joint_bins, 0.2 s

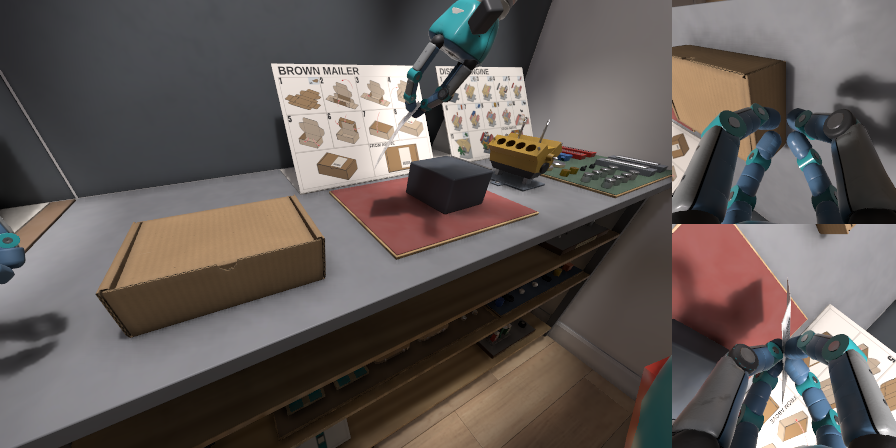R joints 65 106 -68 122 107 -50 34, 415 -392 202, 36 29 -88, 93 -13 34, 0, tips 0 -5 124, 9 0 120, 0 9 120, -6 0 124. L joints 51 40 -42 98 89 -81 -2, 447 97 102, -11 -56 -82, -57 72 -41, 12, tips 0 13 123, 13 0 123, 0 -12 123, -13 0 123. Torso joints 431. Base. Head -35 31. Camera 150 -52 246, 69 -49 -52, -58 -81 0

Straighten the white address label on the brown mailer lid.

159 109 105 153 76 124 220 0 128 128 128 128 128 128 128 128 128 128 128 128 128 128 128 128 128 128 128 24 128 128 128 128 128 128 128 128 128 128 128 128 129 128 128 128 128 128
